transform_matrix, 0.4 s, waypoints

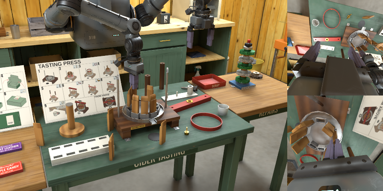R 377 50 957, 1 0 -100, -95 -31 0, 6. L 517 315 1175, 0 0 -100, 0 -100 0, 94. Base. Camera 1594 -433 1518, -83 36 -42, 40 92 1
right matrix: 0.312 -0.950 0.005 0.377 -0.950 -0.312 -0.001 0.050 0.002 -0.005 -1.000 0.957; gripper: 0.006
left matrix: 1.000 0.001 0.000 0.517 0.001 -1.000 -0.001 0.315 0.000 0.001 -1.000 1.175; gripper: 0.094
base: 0.000 0.000 0.000

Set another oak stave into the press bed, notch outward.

right matrix: 0.311 -0.950 0.006 0.378 -0.950 -0.311 0.000 0.050 0.002 -0.006 -1.000 0.951; gripper: 0.021
